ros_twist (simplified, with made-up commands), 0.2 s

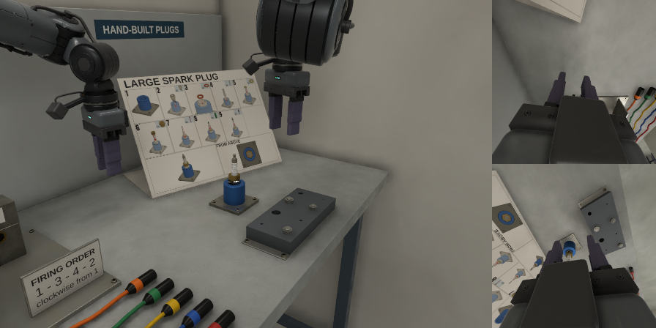R 448 -339 179, 0 1 -100, -91 -41 0, 49. L 441 40 112, 0 0 -100, -85 -52 0, 33. Base. Camera -300 -93 387, 91 -19 -36, -20 -98 1

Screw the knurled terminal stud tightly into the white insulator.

right_twist: {linear: {x: 0.006, y: -0.050, z: 0.015}, angular: {x: 0.00, y: 0.00, z: 0.00}}
right_gripper: {position: 0.049}
left_twist: {linear: {x: 0.000, y: 0.000, z: 0.000}, angular: {x: 0.00, y: 0.00, z: 0.00}}
left_gripper: {position: 0.033}
cmd_vel: {linear: {x: 0.000, y: 0.000}, angular: {z: 0.00}}
